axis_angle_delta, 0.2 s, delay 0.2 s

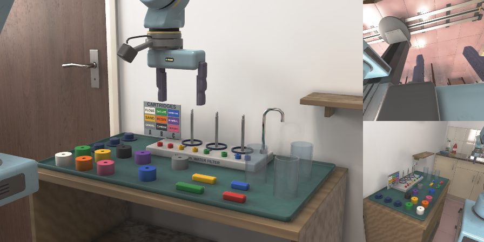R 184 -466 299, 0 0 -100, 0 -100 0, 72. Base. Camera -559 -944 445, 84 50 -22, 51 -86 0

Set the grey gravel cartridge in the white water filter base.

position: 1.0 0.6 -0.6; rotation: -0.20 -0.80 -0.56 0.8; gripper: 6.1
